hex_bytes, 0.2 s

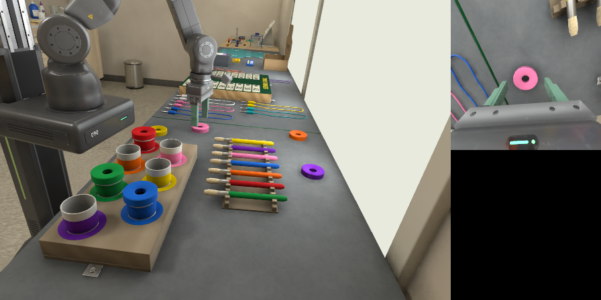R -62 340 884, 0 100 0, -30 0 -95, 78. Camera 382, 3 46 89, 100 -7 0

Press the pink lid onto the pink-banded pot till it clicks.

8048008C38008008004A5
